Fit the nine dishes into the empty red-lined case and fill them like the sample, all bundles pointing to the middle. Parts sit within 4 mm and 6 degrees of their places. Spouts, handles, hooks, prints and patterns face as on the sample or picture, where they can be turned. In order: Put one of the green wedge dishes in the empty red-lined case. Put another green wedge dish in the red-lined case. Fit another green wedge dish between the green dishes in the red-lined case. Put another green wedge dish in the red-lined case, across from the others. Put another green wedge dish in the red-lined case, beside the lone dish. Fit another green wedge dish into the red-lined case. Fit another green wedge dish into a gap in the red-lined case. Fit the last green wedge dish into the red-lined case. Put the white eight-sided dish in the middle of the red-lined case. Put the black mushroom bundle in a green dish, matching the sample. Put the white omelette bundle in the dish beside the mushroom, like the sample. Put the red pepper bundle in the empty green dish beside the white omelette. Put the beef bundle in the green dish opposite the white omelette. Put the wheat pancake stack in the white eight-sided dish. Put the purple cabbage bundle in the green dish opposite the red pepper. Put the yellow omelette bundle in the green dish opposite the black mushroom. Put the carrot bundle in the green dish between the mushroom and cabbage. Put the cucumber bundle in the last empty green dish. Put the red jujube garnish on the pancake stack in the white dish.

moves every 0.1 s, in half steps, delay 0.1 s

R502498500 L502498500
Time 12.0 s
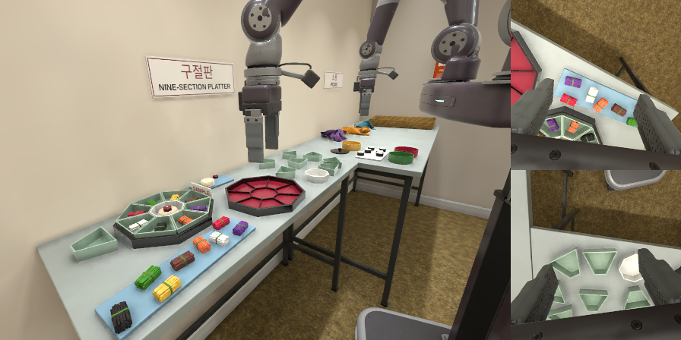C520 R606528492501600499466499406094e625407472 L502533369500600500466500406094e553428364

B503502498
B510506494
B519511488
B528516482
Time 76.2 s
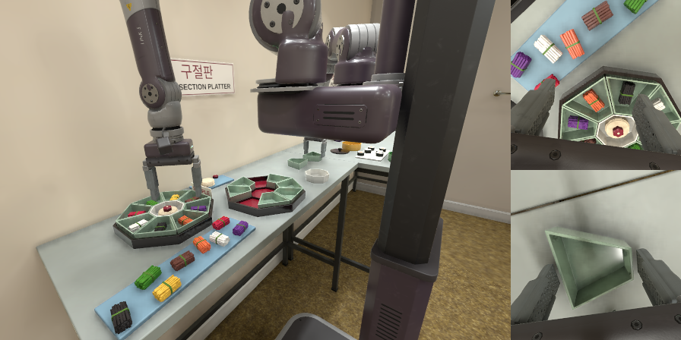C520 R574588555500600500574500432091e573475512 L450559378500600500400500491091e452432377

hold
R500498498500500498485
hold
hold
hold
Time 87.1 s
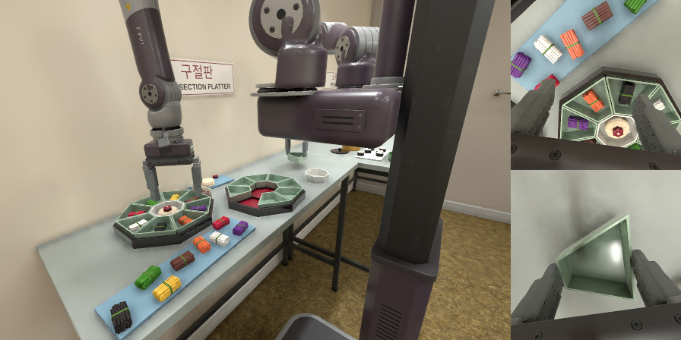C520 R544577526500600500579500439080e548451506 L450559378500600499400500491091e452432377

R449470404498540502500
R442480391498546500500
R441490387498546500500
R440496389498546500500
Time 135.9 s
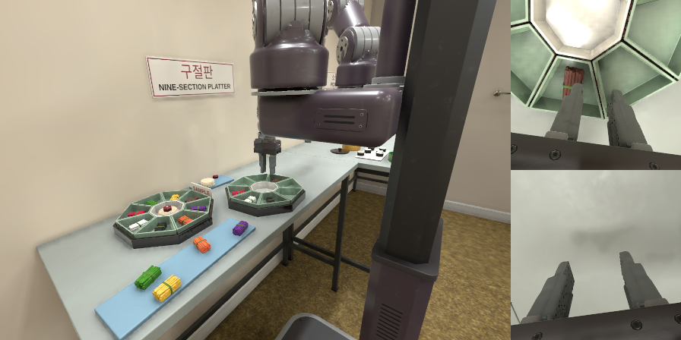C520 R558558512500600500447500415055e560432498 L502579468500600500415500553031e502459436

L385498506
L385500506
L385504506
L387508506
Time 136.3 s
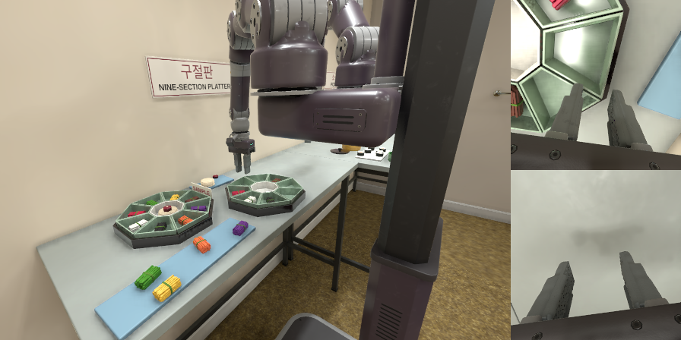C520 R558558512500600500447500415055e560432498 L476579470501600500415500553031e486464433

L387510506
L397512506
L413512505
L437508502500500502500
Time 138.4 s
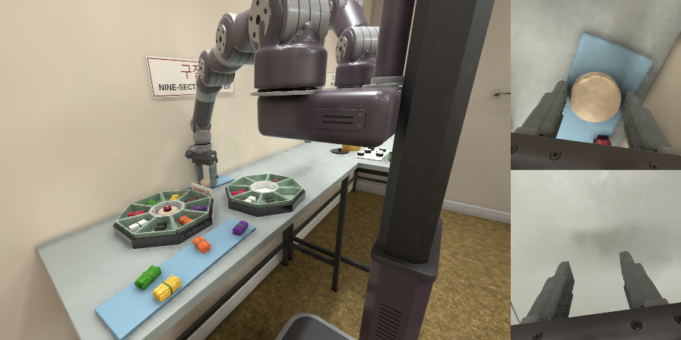C520 R558558512500600500447500415055e560432498 L445590472500600500415500553064e471486428

hold
hold
hold
L500498498
hold
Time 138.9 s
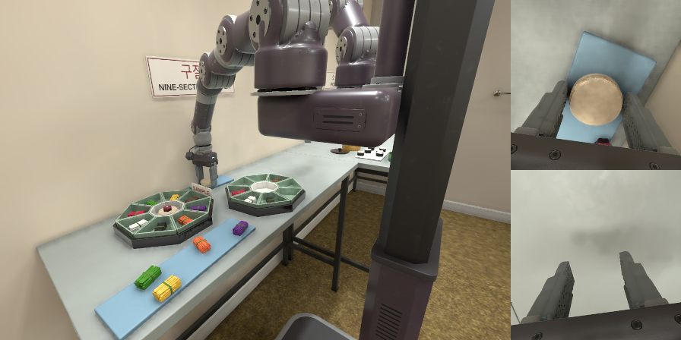C520 R558558512500600500447500415055e560432498 L445591472500600500416500553064e471487428

L500498498500500500497
L502498498500500500496
L501498496
L501498496500500500497
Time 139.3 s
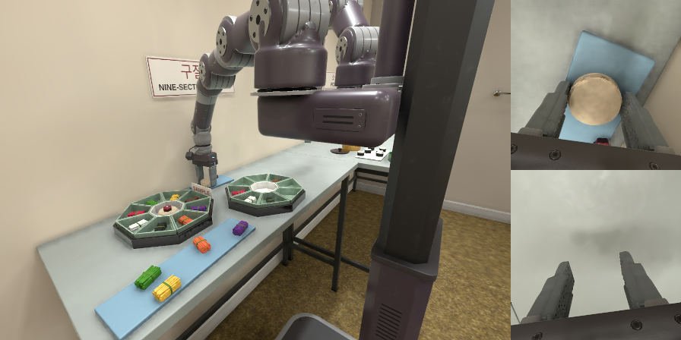C520 R558558512500600500447500415055e560432498 L445591473500600500416500553060e471487428

hold
L500498498502500500497
hold
L499498496500500500500
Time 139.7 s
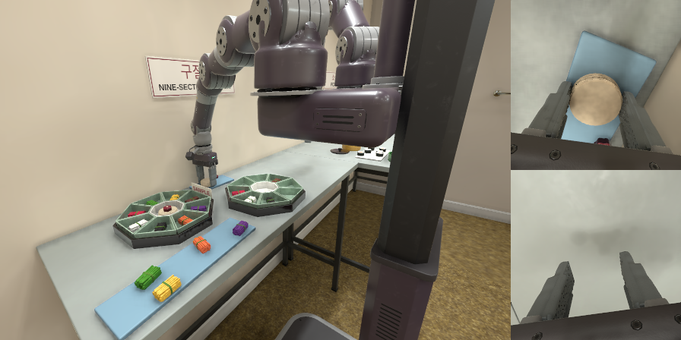C520 R558558512500600500447500415055e560432498 L445591472500600500415500553055e471487427

hold
L502498498500500500497
L502498498500500500496
hold
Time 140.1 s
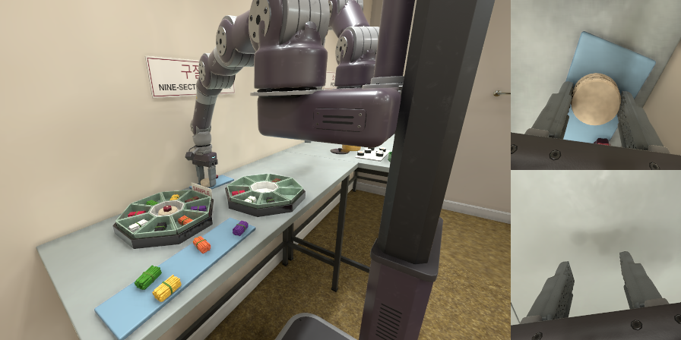C520 R558558512500600500447500415055e560432498 L445591472500600500416500553051e471487428

hold
L502498498500500500497
hold
hold
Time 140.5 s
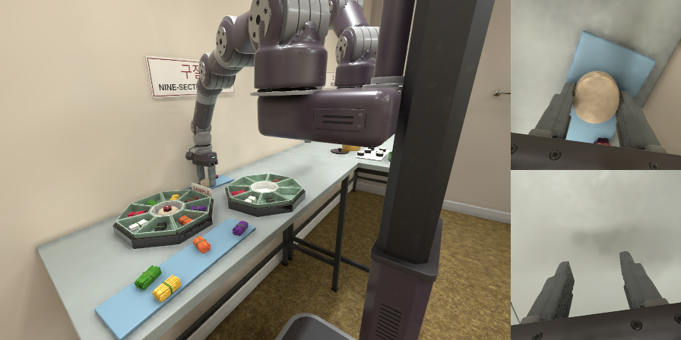C520 R558558512500600500447500415055e560432498 L445591473500600500416500554048e471487428

L499498496
L499498496500500500497
L501498496500500500496
hold
hold
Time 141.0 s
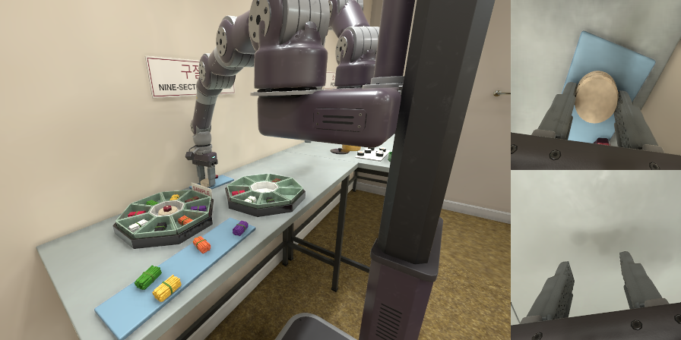C520 R558558512500600500447500415055e560432498 L445591472500600500416500554045e471487428

hold
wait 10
L501484496
L503468495
L513458493
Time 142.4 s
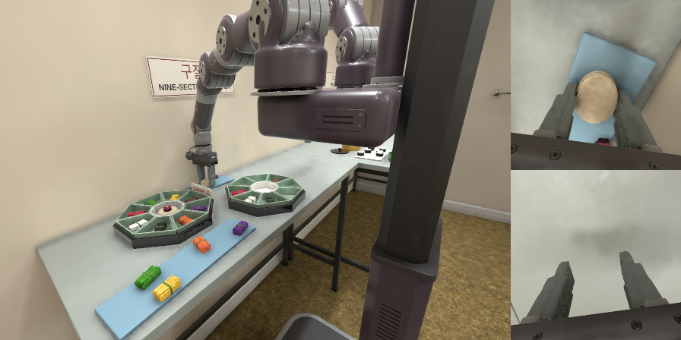C520 R558558512500600500447500415055e560432498 L445588472500600500416500554044e471483428

L528458484
L553458471
L578464460
L595474453500500500500
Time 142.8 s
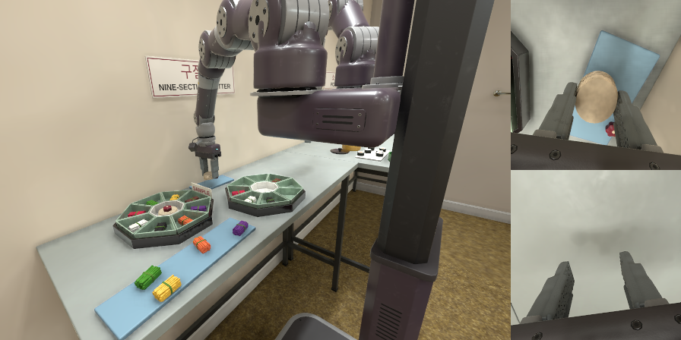C520 R558558512500600500447500415055e560432498 L454580468500600500415500553044e476466429

L606484449
L610496446
L608504446
Re500500498 L606508447e560482515
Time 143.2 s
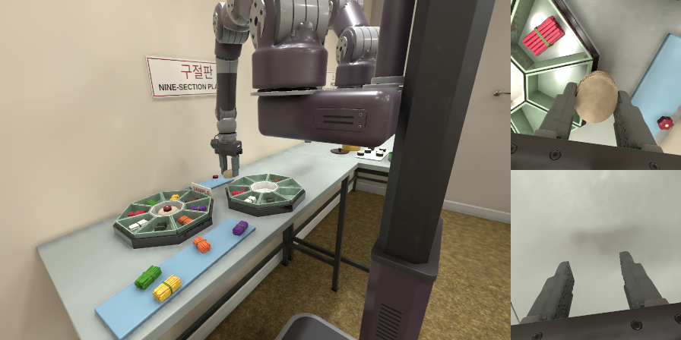C520 R558558512500600500447500415055e560432498 L477578458499600500415499553044e488456430

L602510450
L589512456
L572510464
L548508474
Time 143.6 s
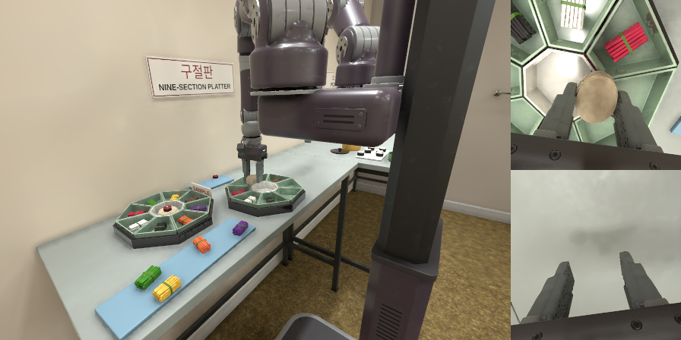C520 R558558512500600500447500415055e560432497 L497580448499600500415499553044e501454432

L530506484
L513502491
hold
L502498498
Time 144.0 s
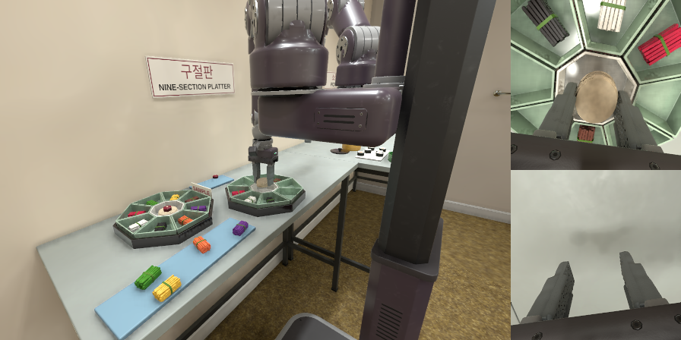C520 R558558512500600500447500415055e560432497 L502581445500600500415500553044e504455433

hold
hold
hold
L502508498
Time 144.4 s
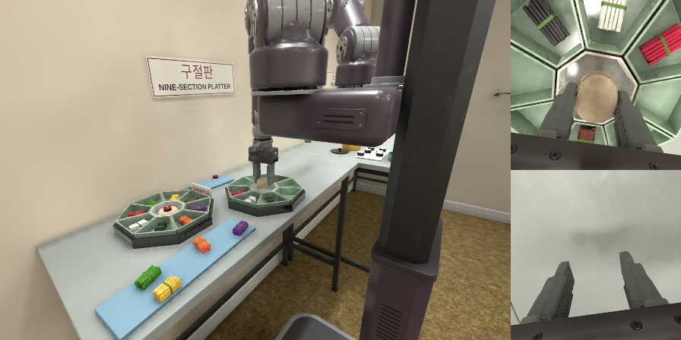C520 R558558512500600500447500415055e560432497 L503581446500600500415500553044e504455433

L502518500
L500524500
L500528500
L500526498
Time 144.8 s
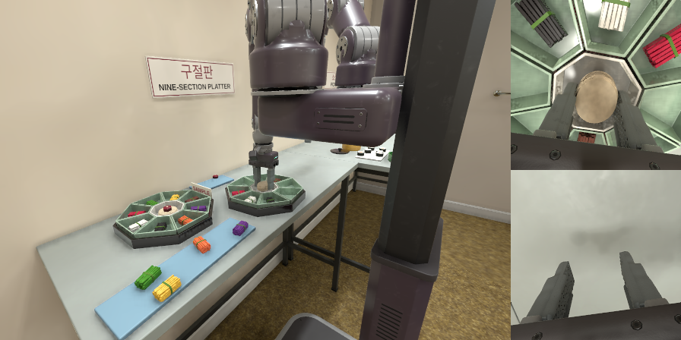C520 R558558512500600500447500415055e560432497 L503587446500600500415500553044e504460434

L501520496
L500512498502500500500
L500506498
L500502498
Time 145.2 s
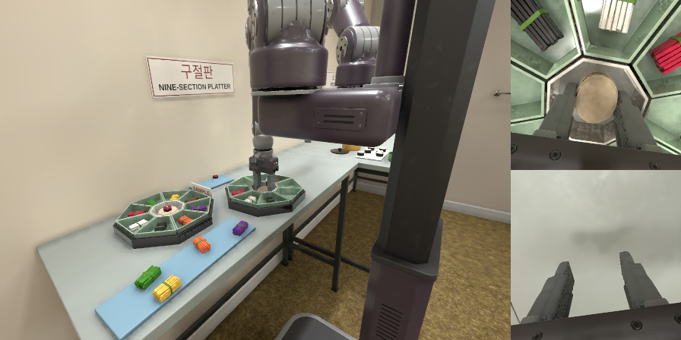C520 R558558512500600500447500415055e560432497 L503590446500600500415500553044e504464435

hold
hold
L502500498500500500516
hold
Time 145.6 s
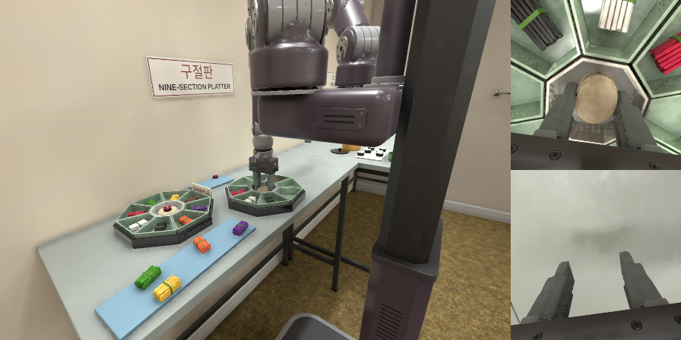C520 R558558512500600500447500415055e560433497 L503590446500600500415500553053e504464435

hold
L499498496
L499490496
L500478498
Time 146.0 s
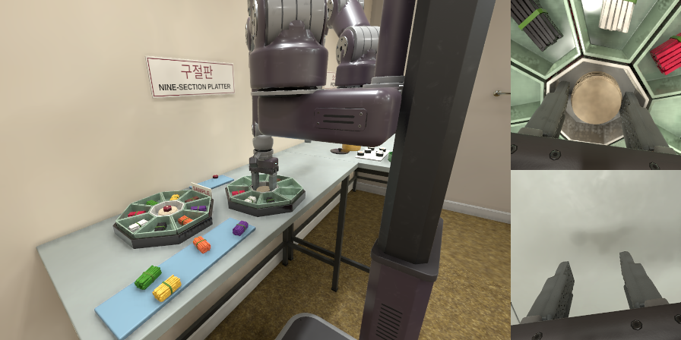C520 R558558512500600500447500415055e560432497 L503590446500600500415500553060e504463435

L499468496
L498462490
L495462473500498500500
L486466450500496500500
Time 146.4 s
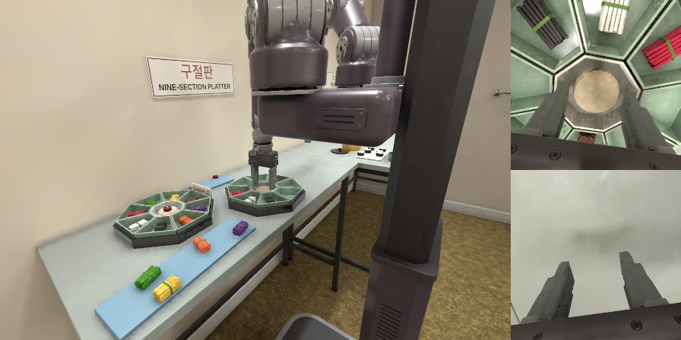C520 R558558512500600500447500415055e560432497 L502582443500600500415500553060e503455433

L477476423500494500500
L471486402500492500500
L466496388500490500500
L465504384498488500500
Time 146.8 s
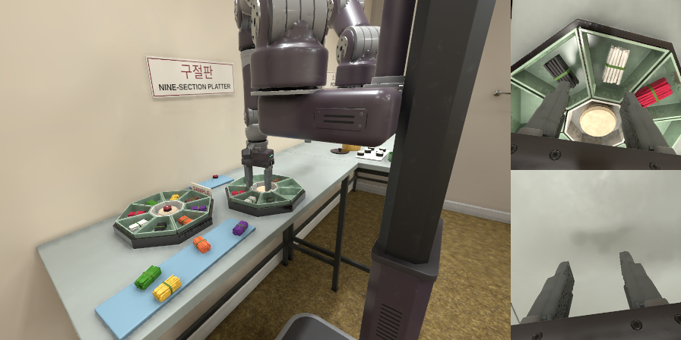C520 R558558512500600500447500415055e560432497 L496579423500600501412500548060e494452427

L466508386498488500500
L466512386500490502500
L470512396500492502500
L475510411498492500500
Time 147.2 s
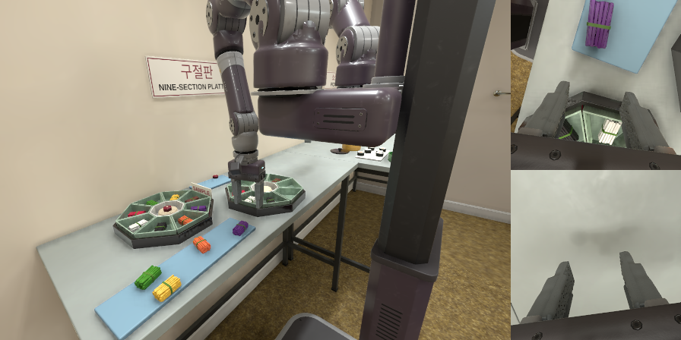C520 R558558512500600500447500415055e560433497 L489581400501600501409500541060e476458418

L481510434e435528460
L488508458498496502500
L493504477
L498502490
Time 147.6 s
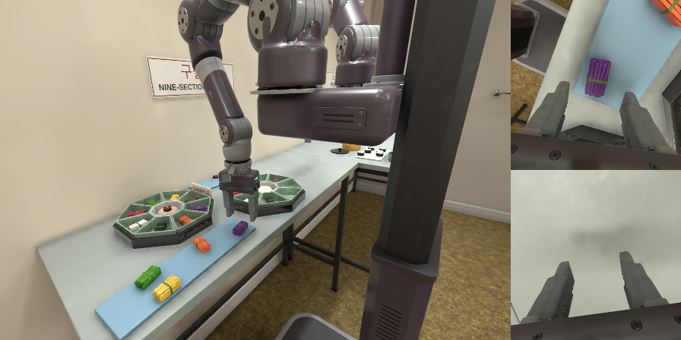C520 R558558512500600500447500415055e560433498 L486582390500600500407500538060e466462411

hold
hold
hold
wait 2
L498500498
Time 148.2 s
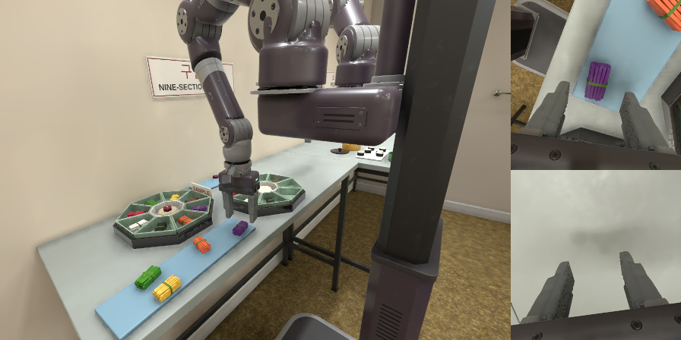C520 R558558512500600500447500415055e560433498 L486583390500600500407500538060e466462411

hold
hold
hold
L502512498500502500471
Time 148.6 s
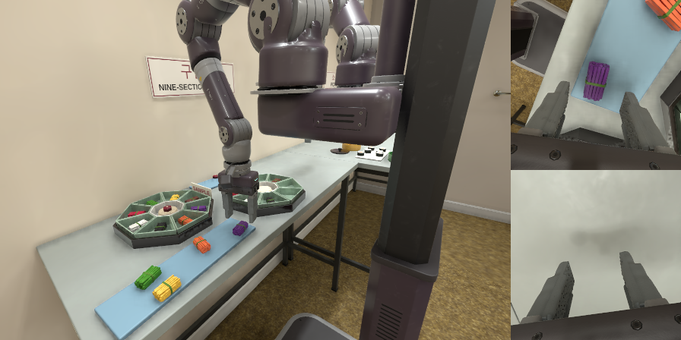C520 R558558512500600500447500415055e560433498 L485583390500600500407500538060e466462411

L504524497500504500500
L504528497500504500500
L502526498
L500518498
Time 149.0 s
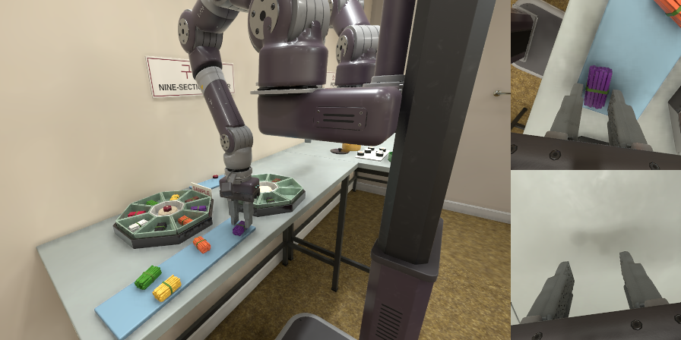C520 R558558512500600500447500415055e560432498 L486589390500600500408500540031e466468412

L499508496
L501502496
L502500498
hold
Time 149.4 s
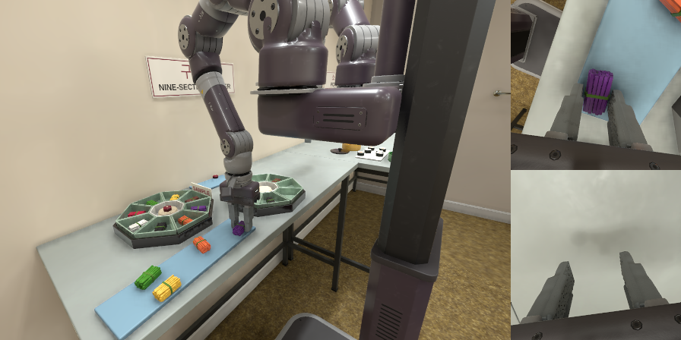C520 R558558512500600500447500415055e560432498 L486590389500600500408500540031e466470411

hold
L500500498500500500497
L500500498500500500496
hold
L502498498502500500497
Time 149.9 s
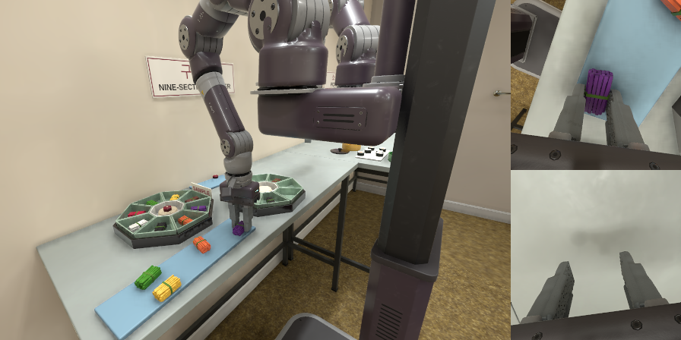C520 R558558512500600500447500415055e560433498 L486590390500600500408500540027e466470412

hold
L499500496500500500500
L499496496
L502484498
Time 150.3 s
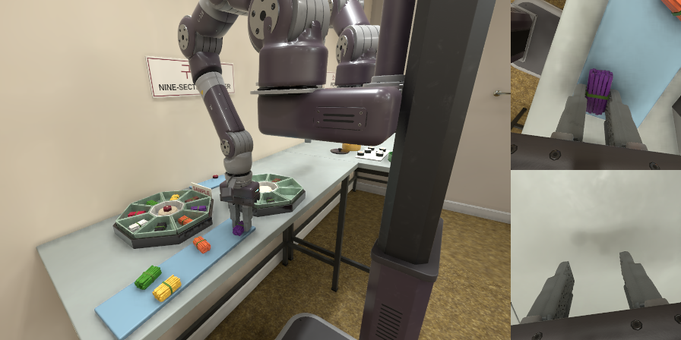C520 R558558512500600500447500415055e560433498 L486590389500600500408500540025e465470411

L502472500
L508464509500504500500
L516460521500510500500
L533462545500520500500
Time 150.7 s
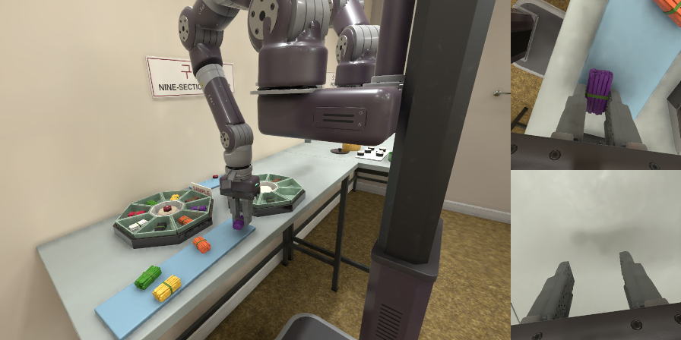C520 R558558512500600500447500415055e560433498 L487583391500600500409500542025e470461414

L547466566500530500500
L557474583500538500500
L563484592500540498500
L565494593502542498500
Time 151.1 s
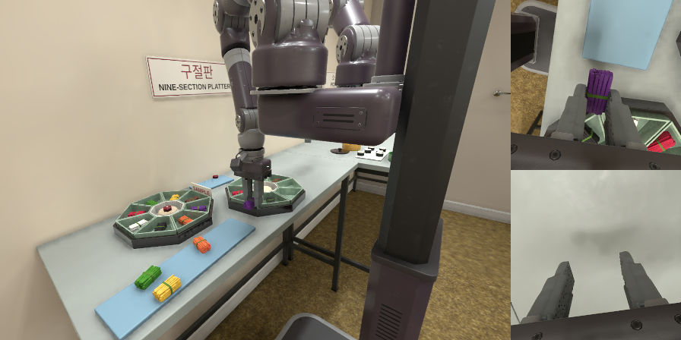C520 R558558512500600500447500415055e560432498 L497577407499600499422500563025e495452426

L565500593502542498500
L565504593502542498500
L563506594502542498500
L563508594502542500500
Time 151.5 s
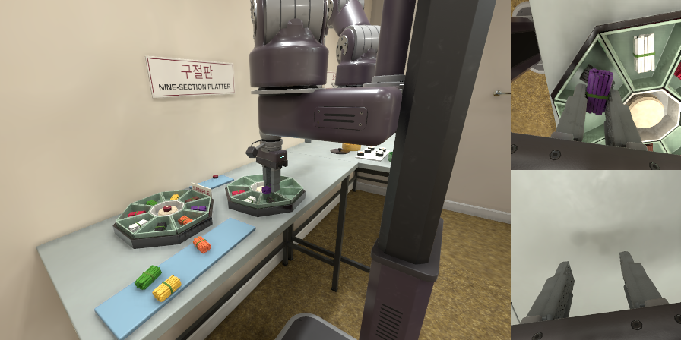C520 R558558512500600500447500415055e560432498 L512577428500600500446500584025e513450430

L560508590502540500500
L552510578500534500500
L540510561500528500500
L528506541502520500500
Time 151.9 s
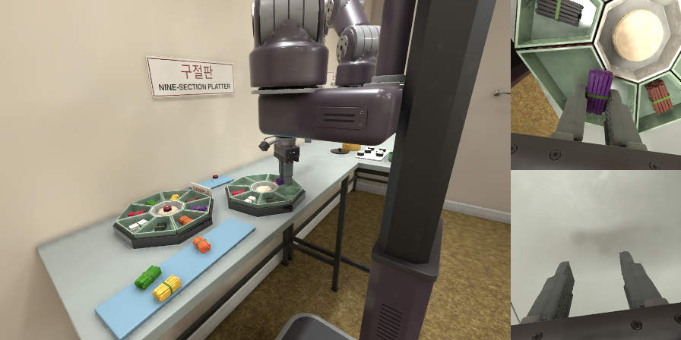C520 R558558512500600500447500415055e560432498 L524580446499600499471501596025e523454433

L517504523502512500500
L506502509
hold
hold
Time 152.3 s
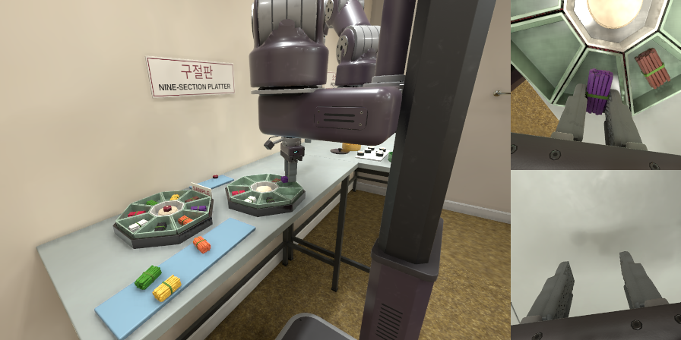C520 R558558512500600500447500415055e560432498 L527581451499600499478500598025e524456433

hold
L500506498
L500516498
L500524498
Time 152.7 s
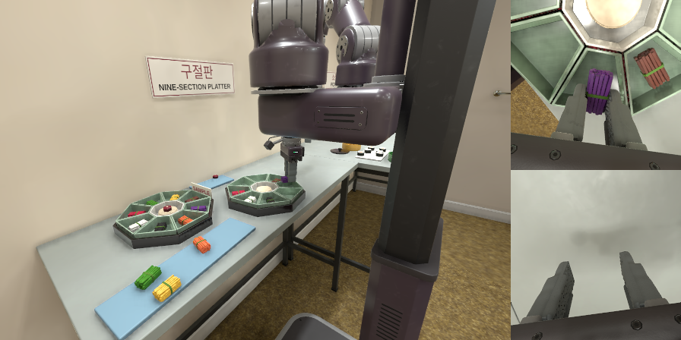C520 R558558512500600500447500415055e560432498 L527582451500600500478500598025e524458433

L500528498
L501526496
L501520496
L500512498
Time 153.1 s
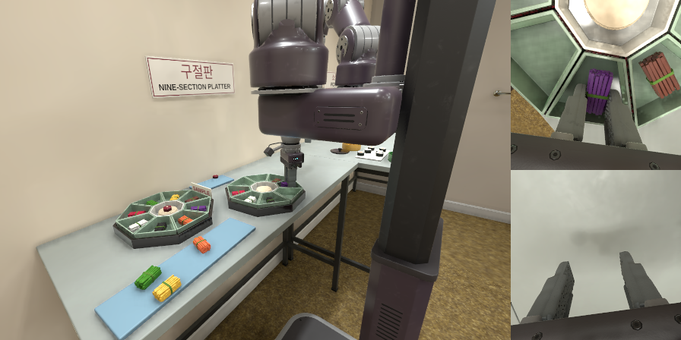C520 R558558512500600500447500415055e560432498 L527588451500600499478500598025e524463435

L500506498
L500502498
hold
hold
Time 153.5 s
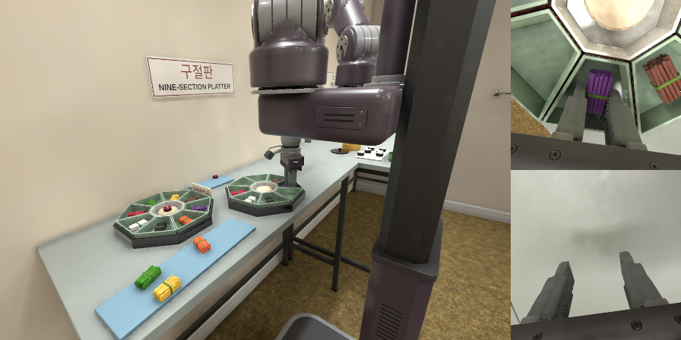C520 R558558512500600500447500415055e560432498 L527590451500600500478500598025e524464435

hold
hold
L501498496
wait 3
L500498498502500500507
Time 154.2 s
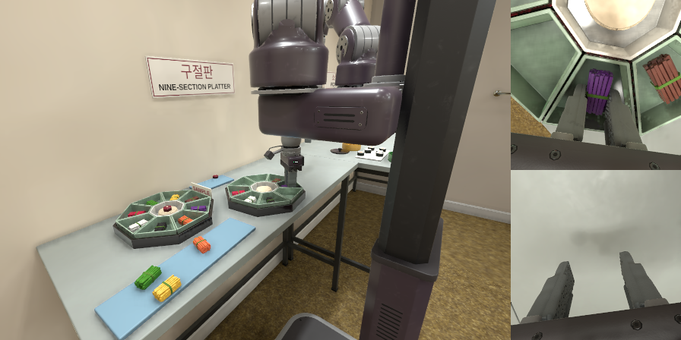C520 R558558512500600500447500415055e560432498 L527590451500600500478500598025e524464435

hold
hold
L502498498
L502490498
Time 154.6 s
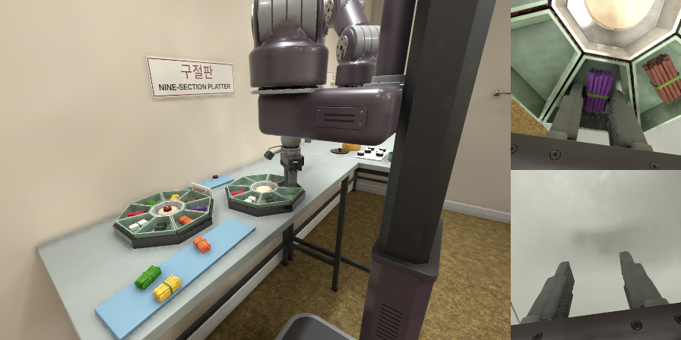C520 R558558512500600500447500415055e560432498 L527590451500600500478500598032e524464435

L500478498
L499470494
L496464489500498500500
L482464473498494500500
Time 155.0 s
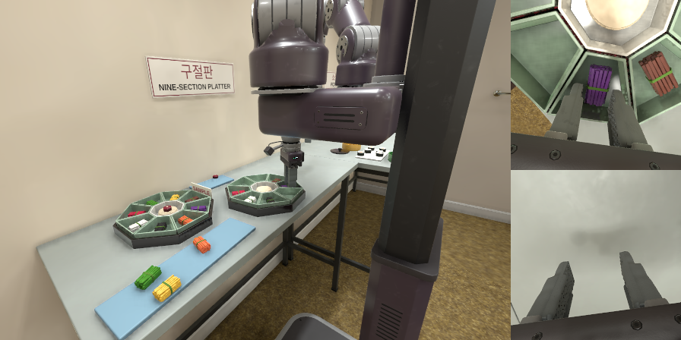C520 R558558512500600500447500415055e560432498 L527584450500600501478499597032e524458433

L467468447498490500500
L453476424500486500500
L439486406500482500500
L433494397500478500500
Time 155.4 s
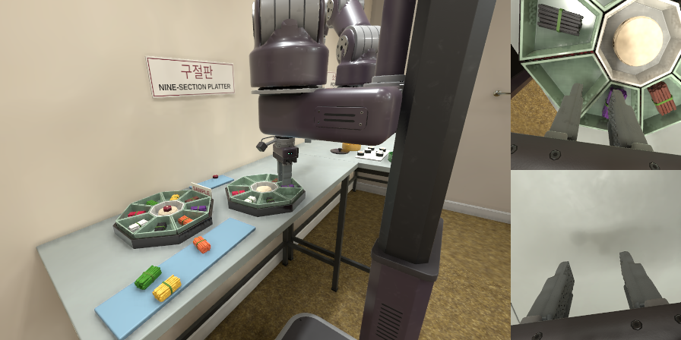C520 R558558512500600500447500415055e560432498 L517578435500600500467500595032e516451430

L430498393500478500500
Re500500498 L430500393498478500500e420512495
L430502393498478502500
L430502391498480502500
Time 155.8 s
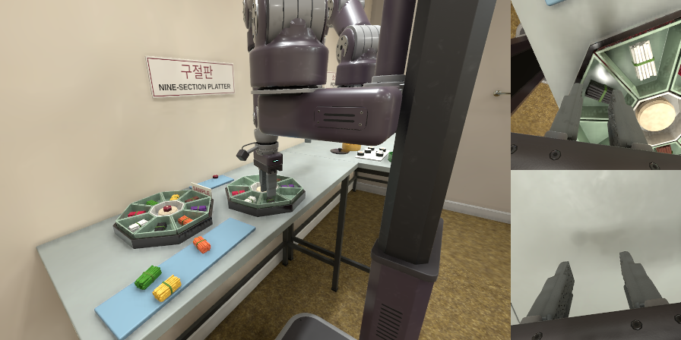C520 R558558512500600500447500415055e560432497 L501578412501600500452500588032e497453427

L430500391500480502500
L430500391500478502500
L430500391498478502500
L430502391498478502500
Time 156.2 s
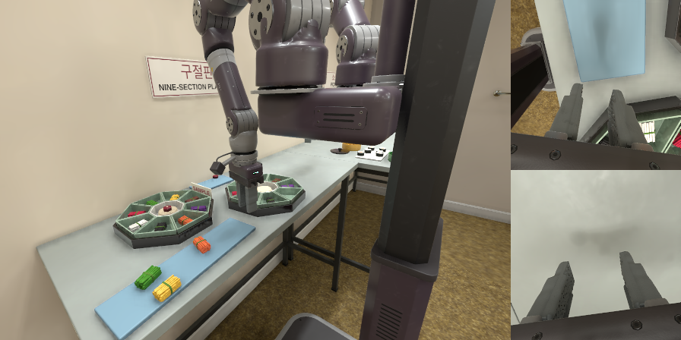C520 R558558512500600500447500415055e560433497 L486578389501600501439500579032e466457409

L430502389498478502500
L430504389498478502500
L430506391496478503500
L430508393496480501500
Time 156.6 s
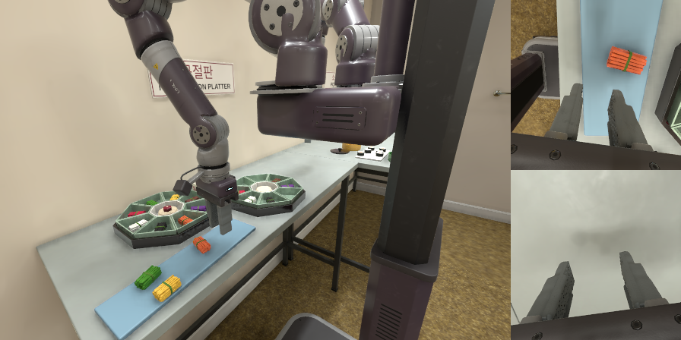C520 R558558512500600500447500415055e560433497 L471579366500600501426499567032e445457368

L431510395498480500500
L437512404498480500500
L447512419496484501500
L462510440496488501500
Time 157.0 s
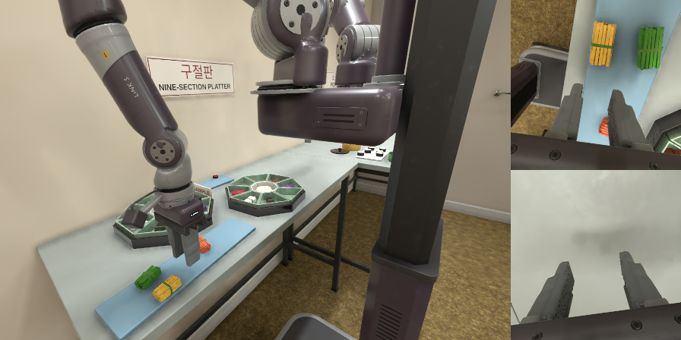C520 R558558512500600500447500415055e560433497 L458582346501600501418500557032e446455341

L474506462498492500500
L486504480
L494500491
hold
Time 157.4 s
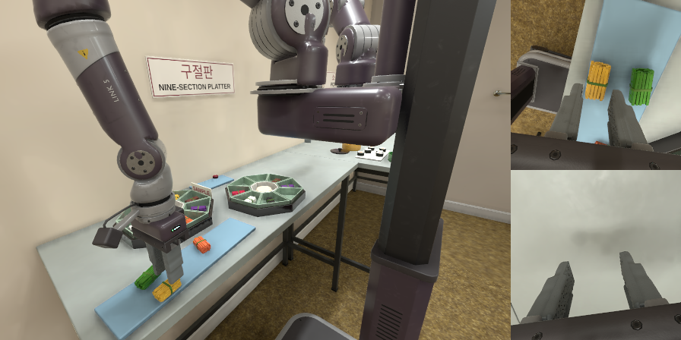C520 R558558512500600500447500415055e560433497 L454583340501600500416500554032e446456337

hold
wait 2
L502500500
L502500502
hold
